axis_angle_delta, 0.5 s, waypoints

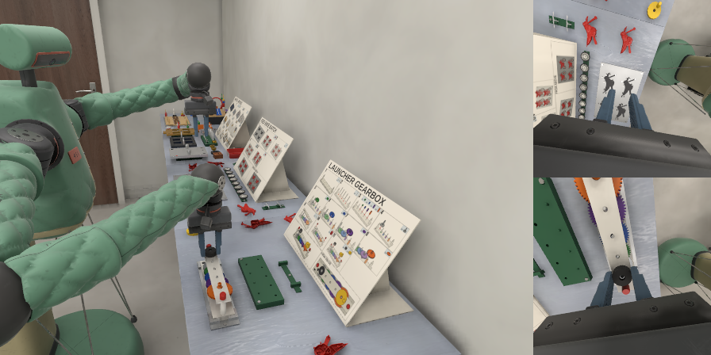R 535 -406 77, 0 0 -100, -100 -3 0, 31. L 567 53 292, 0 0 -100, -100 -3 0, 25. Base. Camera 449 -1209 613, 27 89 -37, 96 -28 3

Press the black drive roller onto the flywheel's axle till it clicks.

right position: 0.0 0.0 -0.2; rotation: 0.36 0.93 -0.01 0.1; gripper: 4.4
left position: 0.0 0.0 0.0; rotation: 0.57 0.82 -0.09 0.1
